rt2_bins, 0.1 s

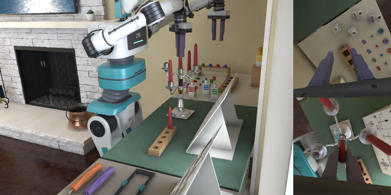R 333 115 1125, 0 0 -100, 87 -50 0, 17. L 441 480 1158, 0 0 -100, -92 39 0, 44. Base. Camera 857 -1291 1426, -44 83 -34, 89 45 -5

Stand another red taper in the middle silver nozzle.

0 128 128 128 128 128 128 231 128 128 128 128 128 128 168 128 128 128
